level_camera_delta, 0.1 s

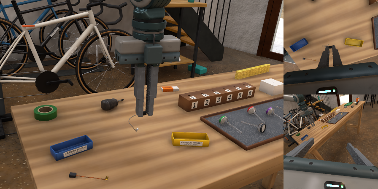R 105 194 77, 19 40 90, 86 38 -35, 128. L 23 290 581, 2 100 0, 95 -2 31, 12. Camera 388, 2 40 92, 100 -6 0

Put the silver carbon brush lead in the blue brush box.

R500500500500500500500 L434501488500483502497
